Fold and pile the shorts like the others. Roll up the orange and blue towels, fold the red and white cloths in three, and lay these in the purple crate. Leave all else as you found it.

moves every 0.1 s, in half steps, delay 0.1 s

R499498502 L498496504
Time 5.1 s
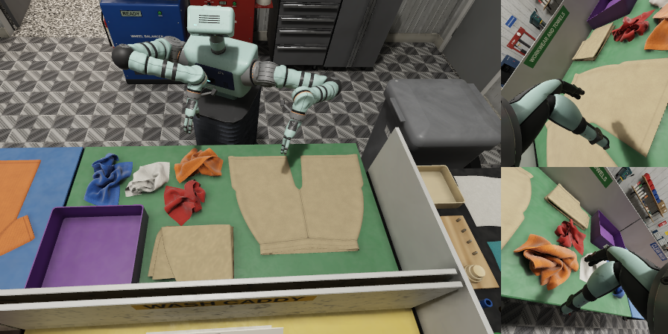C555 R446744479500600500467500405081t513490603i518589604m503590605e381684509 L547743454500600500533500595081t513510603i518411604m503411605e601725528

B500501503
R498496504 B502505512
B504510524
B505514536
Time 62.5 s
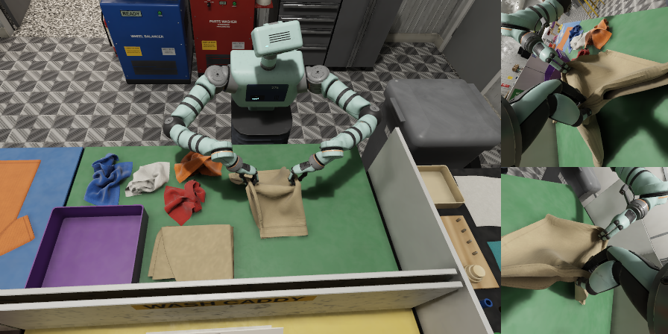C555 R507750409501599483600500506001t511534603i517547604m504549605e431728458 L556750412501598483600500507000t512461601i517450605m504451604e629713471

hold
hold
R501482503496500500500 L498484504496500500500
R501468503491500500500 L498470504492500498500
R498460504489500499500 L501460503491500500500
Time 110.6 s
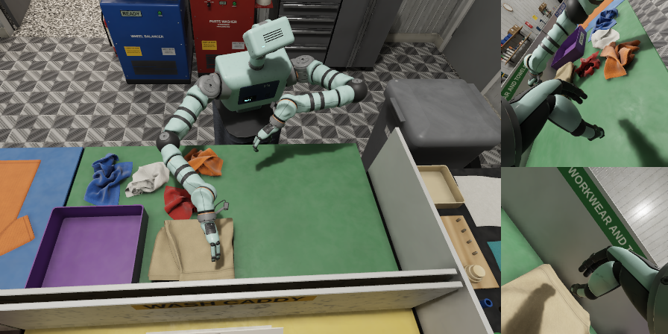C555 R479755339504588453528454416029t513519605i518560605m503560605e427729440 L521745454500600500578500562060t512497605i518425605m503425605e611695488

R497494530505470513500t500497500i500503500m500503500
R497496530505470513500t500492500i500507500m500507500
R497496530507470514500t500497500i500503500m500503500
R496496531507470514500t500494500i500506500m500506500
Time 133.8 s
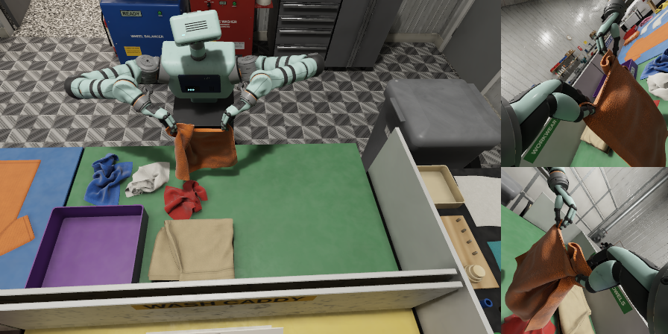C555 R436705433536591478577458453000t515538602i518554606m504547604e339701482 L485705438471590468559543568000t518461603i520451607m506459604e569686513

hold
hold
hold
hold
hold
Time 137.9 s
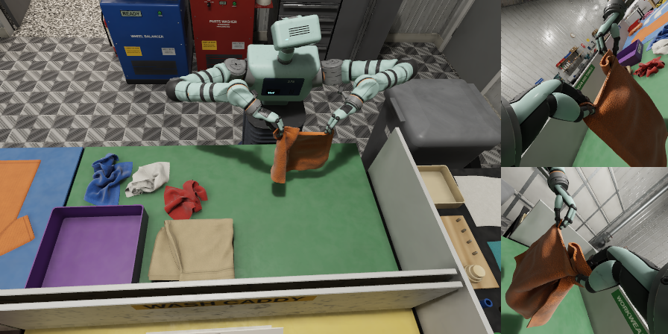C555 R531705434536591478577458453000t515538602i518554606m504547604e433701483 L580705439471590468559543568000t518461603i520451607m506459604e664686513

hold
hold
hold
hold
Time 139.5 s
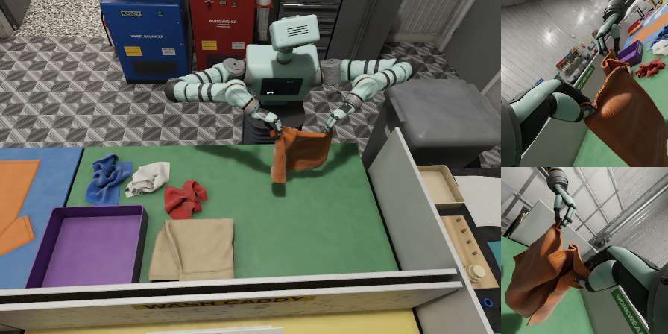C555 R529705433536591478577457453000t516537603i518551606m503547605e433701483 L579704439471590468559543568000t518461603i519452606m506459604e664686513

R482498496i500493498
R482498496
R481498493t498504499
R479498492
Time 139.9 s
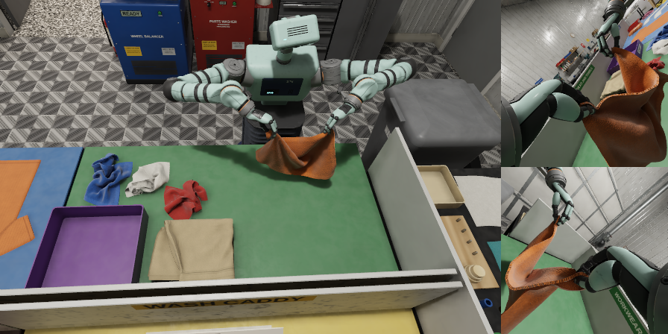C555 R525705432536591478577458453000t515535603i518550606m503547605e431702485 L579705439471590468560543568000t518461603i519452606m506459604e664686513

R478498494
R480498495
R480496495
R482496496
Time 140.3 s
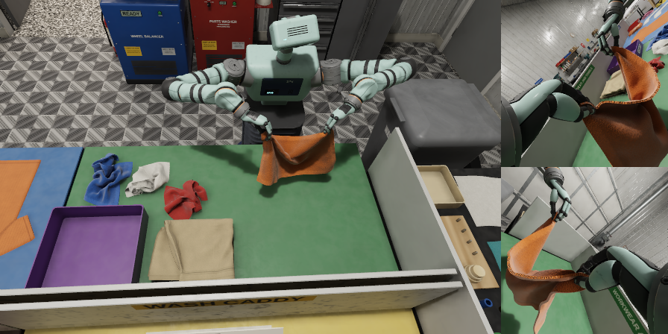C555 R520705430536591478577458453001t515535604i518550606m503546605e429702487 L579705439471590468560543568000t518461603i519452606m506459604e664686513

R482498496
R485498495
R488496497
R489496499
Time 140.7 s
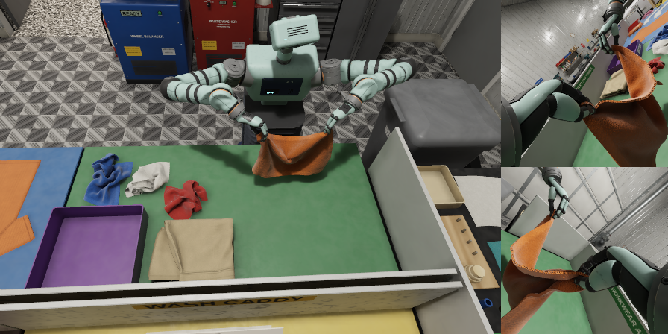C555 R516705428536591478577458453001t514535604i518550606m503546605e428703488 L579705439471590468560543568000t518461603i519452606m506459604e664686513

hold
hold
hold
hold
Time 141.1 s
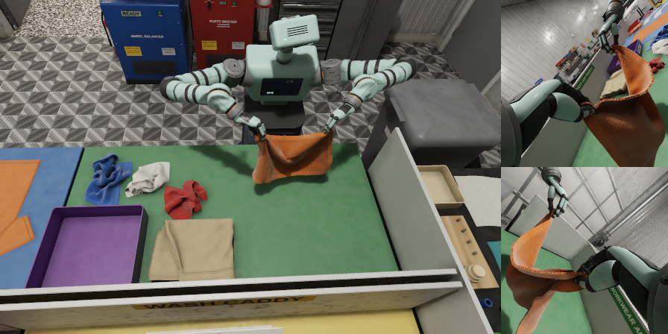C555 R515705428536591478577458453001t514535604i518550606m503546605e427703488 L579705439471590468560543568000t518461603i519452606m506459604e664686513

hold
hold
hold
hold
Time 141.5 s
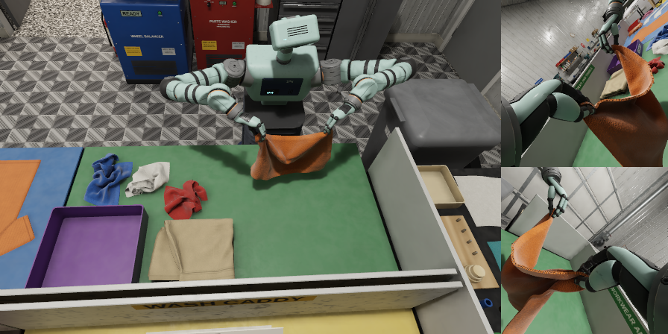C555 R515705428536591478577458453001t514535604i518550606m503546605e427703488 L579705439471590468560543568000t518461603i519452606m506459604e664686513

hold
hold
hold
hold
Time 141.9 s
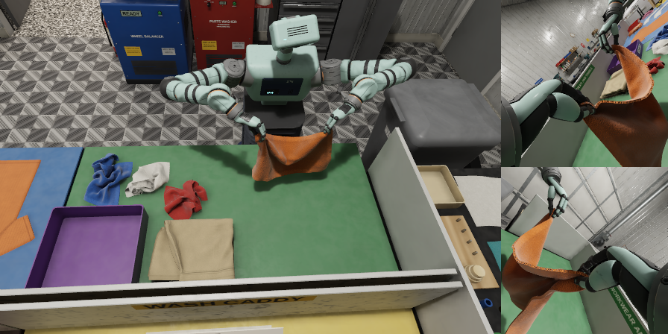C555 R515705428536591478577458453001t514535604i518550605m503546605e427703488 L579705439471590468560543568000t518461603i519452606m506459604e664686513

hold
R501498487498498504500t499508497i499492497m501497499 L504500511501498498500t499473484i497524488m498506496
R503502475494496508500t500513495i499489496m501496498 L506502520504496495500t499477487i497522490m498504497
R508504468492496512500 L506502525506494496500t499479489i497520491
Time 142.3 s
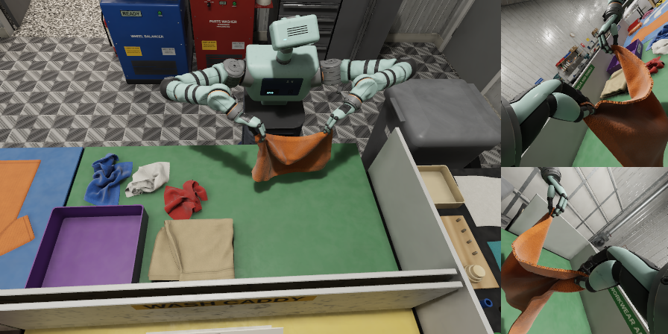C555 R515705426536591478578458453000t514535604i518550605m503546605e428704487 L580705440472591468559542568000t517461603i519452606m505459603e664686514

R510502465491496514500m500496498 L505504527507494494500t499481491i498519492m500502499
R511504463491496514500i499488496 L504504529507494494500t498483492i498518493
R512504459491494515500t500513495 L503504532507492494500t497484492i496517493m500501499
R515506458490494517500 L502504534508492493500i494516493
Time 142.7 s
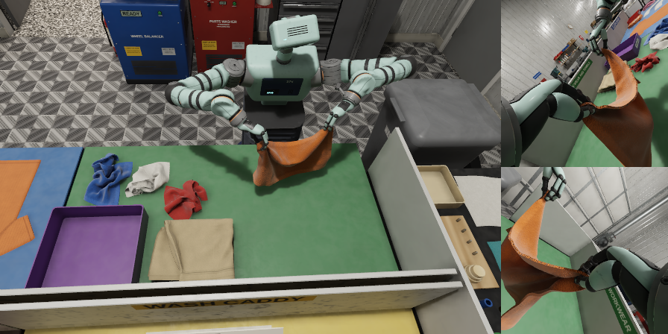C555 R517707418528593474583463458000t515535604i518549606m504546605e434704481 L581707445477593472558537573000t519462604i522452606m504460603e665685516

R519506460488494516500t500514494m500495498 L500506533511492492500t497484493i494515494
R521506459487494518500 L498506532511492492500t499485494i500516494m500501500
R523504460487494518500 L498506532510492494500t499486494
R524506463487494518500i499488495 L498506532510490494500
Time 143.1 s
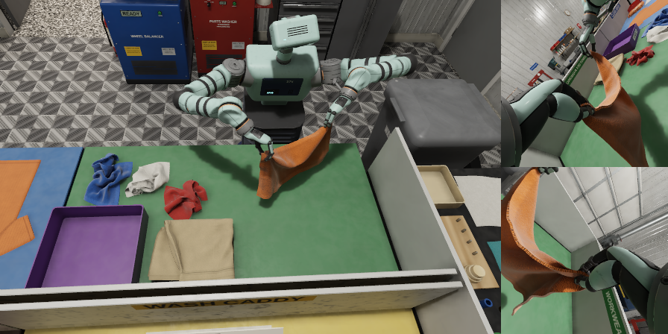C555 R521709408517593468590472466000t515535604i518549606m503545605e443704474 L581709452484596477554528579000t516461604i517451607m504460603e665683518

R524504467487494518500 L497504530511490492500
R527504471486496516500 L493504530510490494500
R529506472483498512500 L491504529509486495500
R533506471484498510500 L487506527508486497500
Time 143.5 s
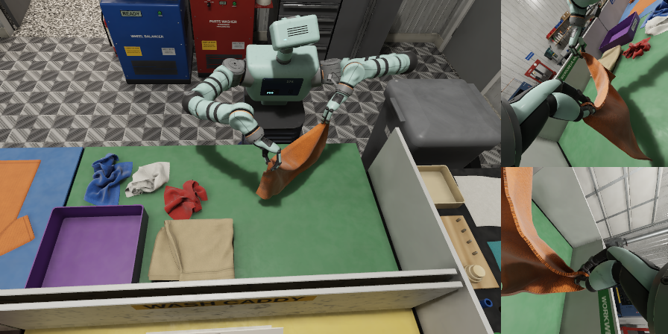C555 R525710401507592461594480472000t514535604i517549606m503545605e453703468 L581710458489598482550520584000t518462604i521451607m504460603e664681518

R539504474485498508500 L481504526506488496500
R544504477483498508500 L477504525506488496500
R545504479483498508500 L474504523508486497500
R547504480485498508500e545496488 L469504523508486497500
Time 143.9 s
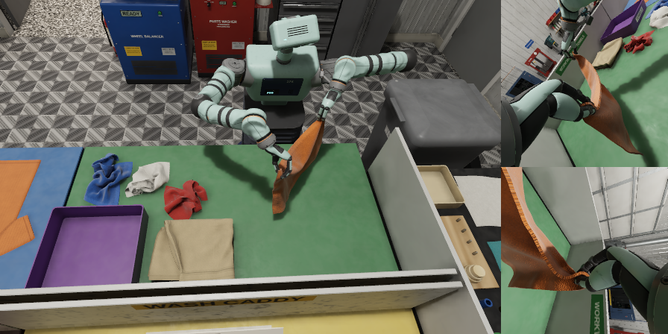C555 R535712393501586449596485476000t514535604i517549605m503545605e461704465 L577712464494599488541514590000t518462604i521452607m504459603e660677515

R548504483485500508500 L466504521508488497500
R551502486485500508500 L465502519508488497500
R552502489486498507500 L464502516506488496500
R551502491488498507500 L464502516505490498500e456468481
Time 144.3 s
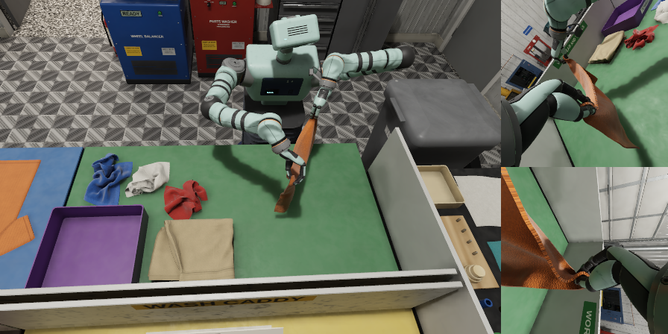C555 R546714388496580440597489478000t515535604i517549605m503545605e472703462 L570714468497600493531507595000t518462604i521452607m504459603e652670509

R547502494488498507500 L465502514505490498500
R546500497489498506500 L465500512505490498500
R543500498489498504500 L466500511505492498500
R538502498491500505500 L470500508503494499500
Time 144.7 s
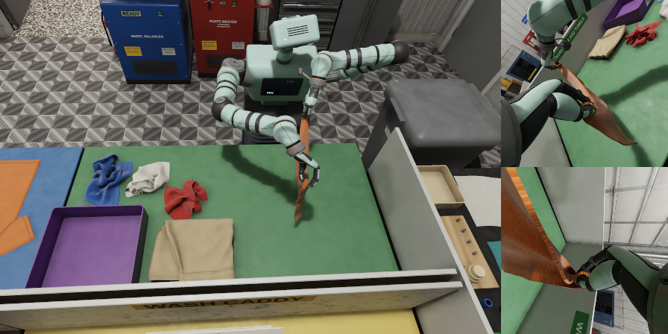C555 R557715386493575434598492481000t515535604i517549605m503545605e482703461 L563715471499600497524503597000t518462604i521452607m504459603e642663506

R533500500491500505500 L474500508503494499500
R519498502 L486498507
R505496504
hold
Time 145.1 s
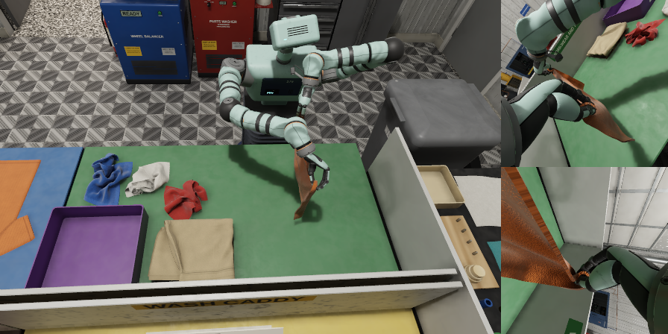C555 R564715385491570430598494481000t515535604i517549605m503545605e488703461 L558715472500600500519500598000t518462604i521452607m504459603e636660504

hold
hold
hold
L496496503
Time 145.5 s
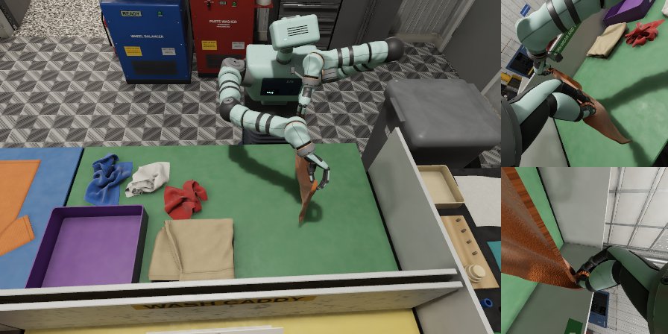C555 R564715385491570430598494481000t515535604i517549605m503545605e488703461 L558715472500600500520500598000t518462604i521452607m504459603e636660504

R496498503
hold
hold
hold
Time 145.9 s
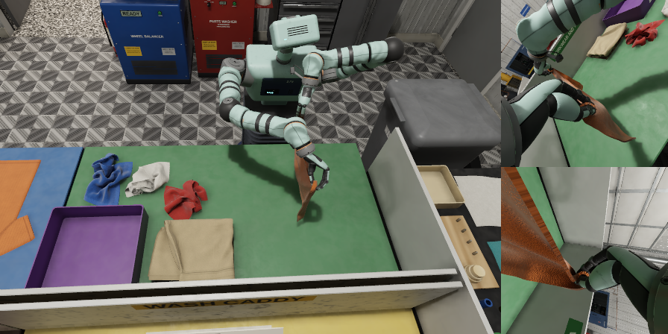C555 R563715385491570430598494481000t515535604i517549605m503545605e488703461 L557715472500600500520500598000t518462604i521452607m504459603e636660504

hold
hold
hold
hold
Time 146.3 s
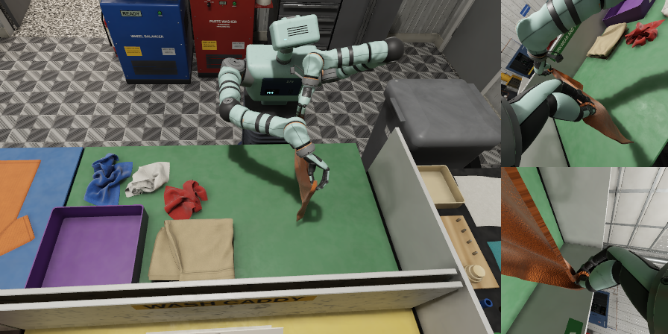C555 R563715385491570430598494481000t515535604i517549605m503545605e488703461 L557715472500600500520500598000t518462604i521452607m504459603e636660504

hold
hold
hold
hold
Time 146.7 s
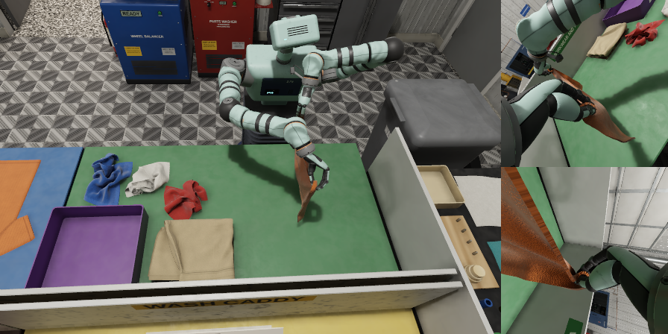C555 R563715385491570430598494481000t515535604i517549605m503545605e488703461 L557715472500600500520500598000t518462604i521452607m504459603e636660504

hold
hold
hold
hold
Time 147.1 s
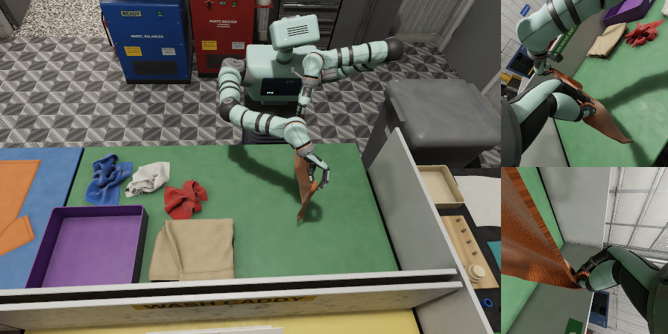C555 R563715385491570430598494481000t515535604i517549605m503545605e488703461 L557715472500600500520500598000t518462604i521452607m504459603e636660504

R498508504501502503500 L497510501
R498522504502502505500 L496522500
R496530505501504507500t500515494 L494528499
R494530504500504509500 L493532497
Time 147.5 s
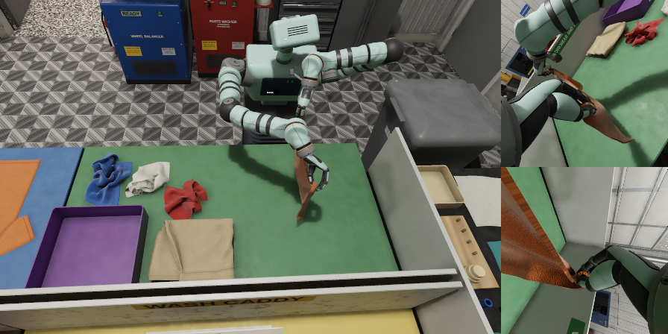C555 R563718385489571430598496480000t515535604i517549605m503545605e488704461 L557718472500600500520500598000t518462604i521452607m504459603e635660502

R489530504500504509500 L490532498
R488532503502506510500 L487532500
R483532503503506508500 L484532501
R481530502504504506500 L482532500500502500500
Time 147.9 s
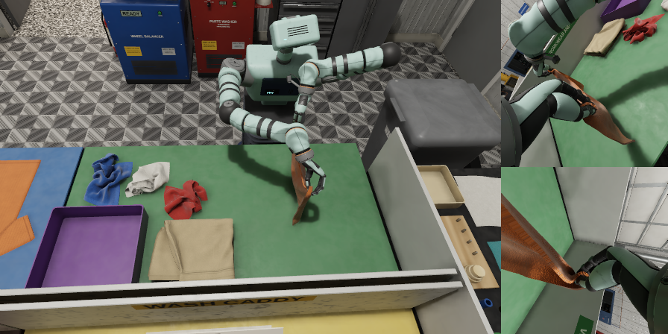C555 R561726385481570431597503477000t515535604i517549605m503545605e488706460 L555725471500600500520500598000t518462604i521452607m504459603e632662498

R473528501505502504500 L474530499500504500500
R467528500504502502500 L467526500500506500500
R458526500504500500500 L458526500500508500500
R452524499505500498500 L453526500500508500500
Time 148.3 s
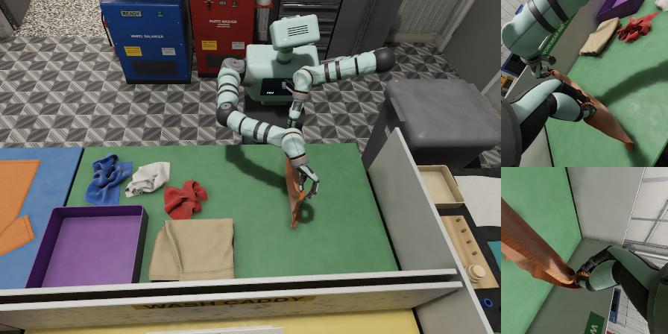C555 R556733385478572434596507475000t515535604i517549605m503545605e484709460 L550733470500600500522500597000t518462604i521452607m504459603e625663492

R452526499505500498500e462512502 L452526499500508500500
R453528500505500498500 L453528500499508502500
R455528501505500498500 L457530502499508502500
R458530500505500498500 L458532500500508500500
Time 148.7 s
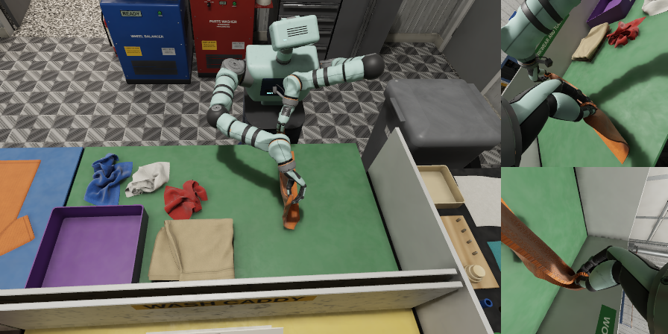C555 R545740384479574437597506475000t515535604i517549605m503545605e474712460 L539739470501600500528500596000t518462604i521452607m504459603e615667486

R461534499507500499500 L458534500500510500500
R459536498506500501500 L461536499499510502500
R458534500506500501500 L461536499499510502500
R458534500507500499500 L460536501500510500500
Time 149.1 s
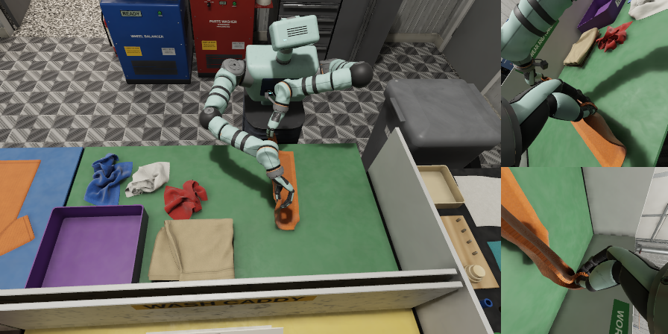C555 R536748384479577440597507475000t515535604i517549605m503545605e467716462 L530747469501600500535500594000t518462604i521452607m504459603e605672480

R462536500507500499500 L460536501500508500500
R462536500505500498500 L462536500499508502500
R462536500505500498500 L464536501499508502500
R464534501507500499500 L464536501499508502500
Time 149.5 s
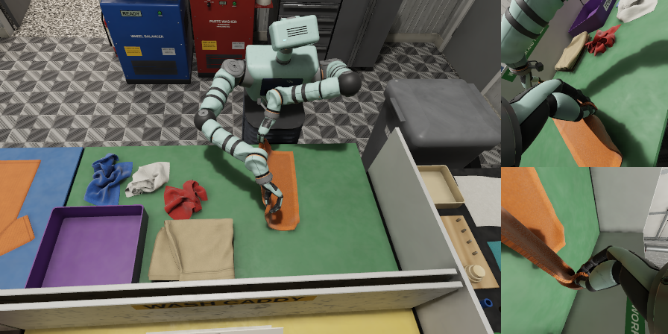C555 R527756383480580444597507476000t515535604i517549605m503545605e461721463 L521756468501600500541500591000t518462604i521452607m504460603e596679476

R465534499507500499500 L467536500499508502500
R468534498507500499500 L470536499499508502500
R469536501509500500500 L471536500500506500500
R471534500507502499500 L471534500500506500500
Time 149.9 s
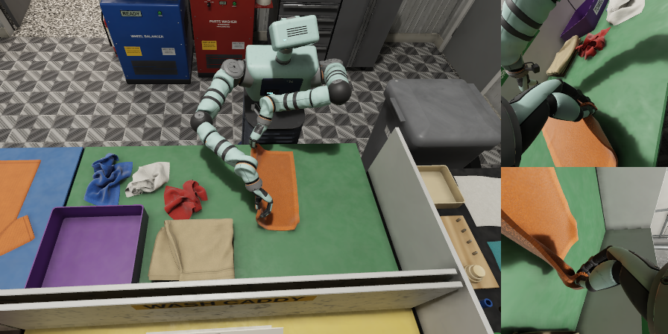C555 R519765382481584448597507476000t515535604i517549605m503545605e458725465 L513765468501600500546500589000t518462604i521452607m504460603e589687473

R473532501507502499500 L473532501499506502500
R473528501507500499500 L475532501499506502500
R475526501507500499500 L475528501499506502500
R476524500507500499500 L475526501500506500500
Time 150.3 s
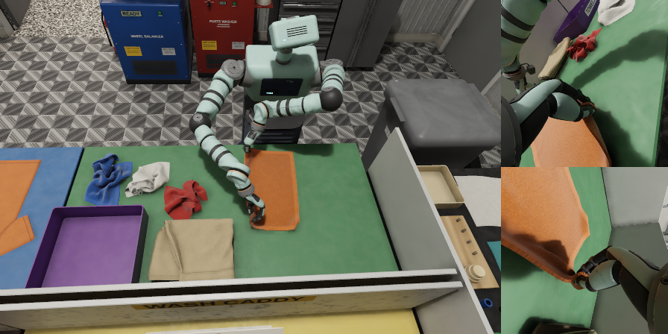C555 R512773382482587453597507476000t515535604i517549605m503545605e456729466 L507773467501600500550500586000t518462604i521452607m504460603e583695472

R478524501507500499500 L478524501500508500500
R479520501505500498500 L479522501499510502500
R479516501504500500500 L482518500499510502500
R484514501504500500500 L484514501500510500500
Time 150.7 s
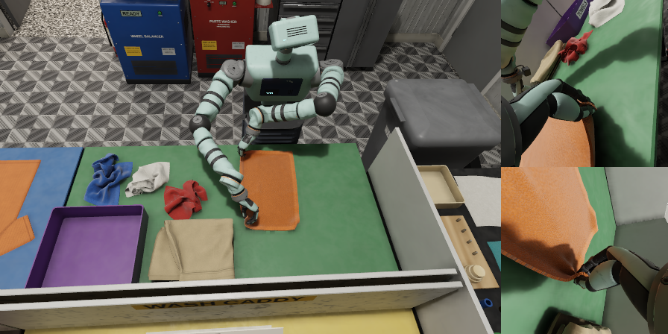C555 R507779382483589458597507477000t515535604i517549605m503545605e456732467 L501779467501600500555500583000t518462604i521452607m504460603e579701471

R492506503 L490506502
hold
R501496503 L503496504499500502500
hold
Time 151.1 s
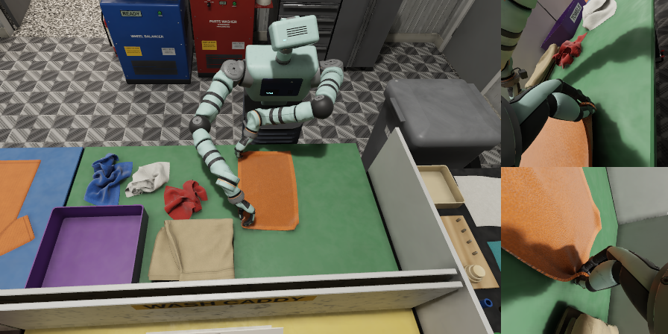C555 R504782382483590460597507477000t515535604i517549605m503545605e456733467 L498782467501600500559499581000t518462604i521452607m504460603e577704471

hold
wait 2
R503494504
L504496502
R504494502
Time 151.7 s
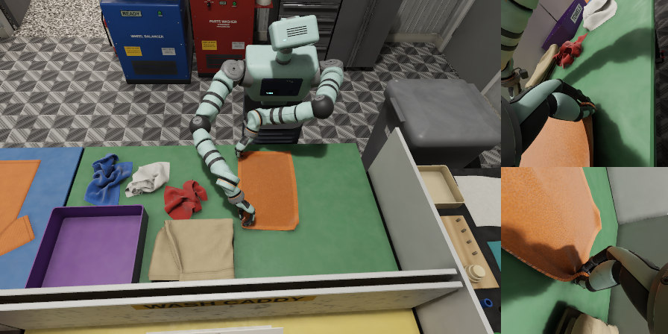C555 R504782381483590460597508477000t515535604i517549605m503545605e456733467 L499782467500600500559500581000t518462604i521452607m504460603e578704471

R504496502
hold
hold
R499494502t500512495i500490496m500498498 L498498504t497489495i496512495m500499500
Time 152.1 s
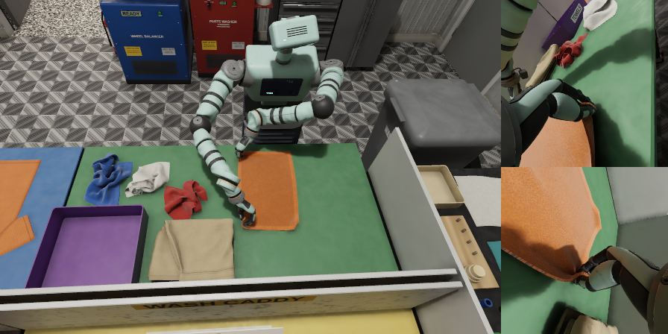C555 R505781381483590460597508477000t515535604i517549605m503545605e456733467 L499782467500600500559500581000t518462604i521452607m504460603e578704471

R497494501t499499499i501501499m500507500 L497496505t496503499i497501498m499489502
R496494500t498484500i501512500m500514500 L497494505t495520501i499487499m499481502
R496494500t498478501i500516500m500518501 L496494505t496526501i499484499m500477503
R496494500t498480501m500515501 L496496503t497523501i499485499m500481501
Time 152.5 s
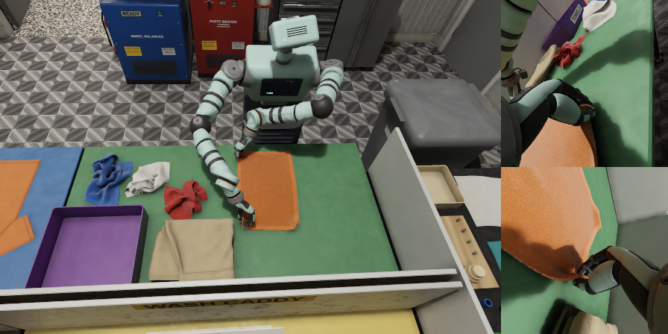C555 R504781381483590460597508477015t514527604i518555605m503554605e456733467 L498781467500600500559500581013t514471604i519445606m503447605e577704471

R497494501t499490500 L498496504t499511500i499492500m500491500
R497494501t500496500 L497494505i499498500
R496494500 L496494505
R496494500 L496496505
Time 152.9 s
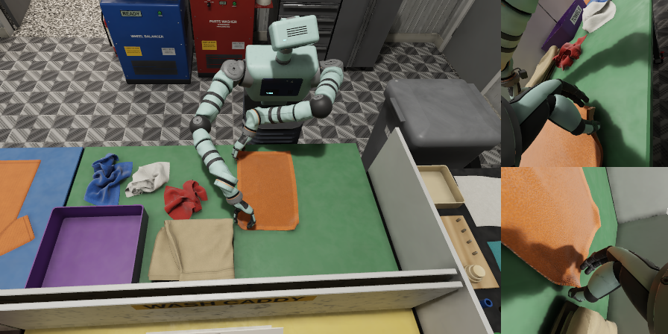C555 R503781380483590460597508477040t512513605i518565605m503566605e456733467 L497781468500600500559500581040t512487605i518434606m503434605e576703472

R496494500 L497496505
R496494498 L497494505
R497492501 L497492505
R499478502 L498478504
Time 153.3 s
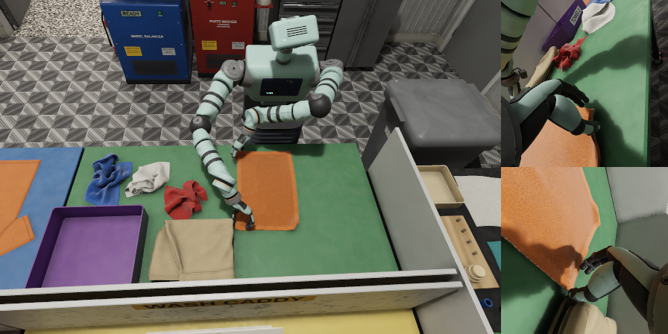C555 R501780379483590460597508477041t513512605i518566605m503566605e456733467 L496780468500600500559500581040t512487605i517434606m503434605e575703472

R501464503 L501460503
R503454504e504474495 L501450503
R503448504e503470495 L502444501
R500446504 L504444502
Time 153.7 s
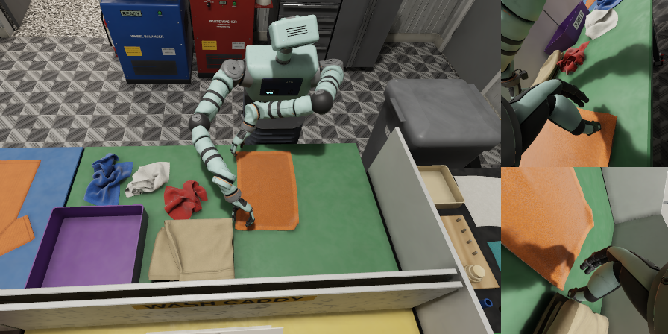C555 R501773379483590460597508477041t513513605i518566605m503566605e456730467 L495772468500600500559500581040t512487605i517434606m503434605e576699473

R500448504503502499500i500501500 L504450502500498500500i500499500
R499446506507510494500 L511452501500494500500
R498448514511520492500t500499500m500501500 L524454500500490500500t500501500m500499500
R496452527511524490500 L538456498500490500500
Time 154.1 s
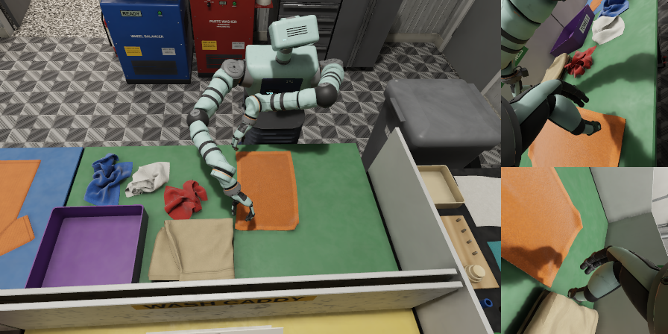C555 R501762380484592464596506472041t513512605i518566605m503566605e454723466 L497762468500600500556500583041t512487605i517434606m503434605e578691474

R492454536512526488500i500501500m500501500 L549460499500490500500i500499500m500498500
R488458545512524488500 L561464498500490500500t500501500m500499500
R487462551511522490500t500499500i500501500m500501500 L566468496500490500500i500499500m500499500
R486466553511520490500 L571476496501492498500
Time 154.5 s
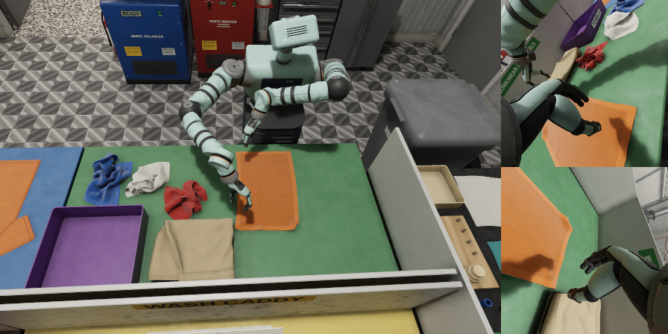C555 R498753389486596475589501455043t513512605i518567605m503567605e447717470 L508754467500600500550501587043t512488605i517433606m503433605e587683475

R486472553511520490500i500501500 L571482496501492498500t500501500i500499500
R488478549510518494500 L563488497501492498500
R489484541509512495500 L555492497501494498500
R494490526506506496500 L534494498
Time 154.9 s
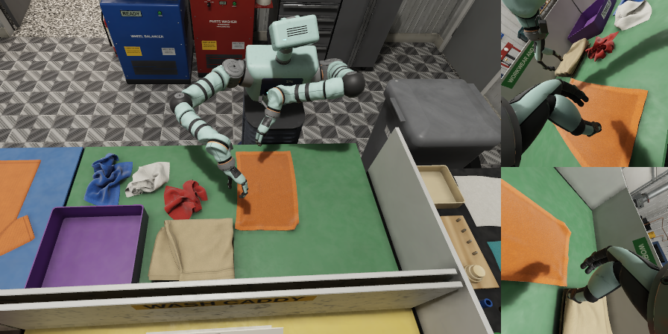C555 R495748400489598484582500442044t513511605i518568605m503568605e438713476 L522751466500600500545500589044t512489605i517432606m503432605e600679476

hold
hold
hold
B499499500
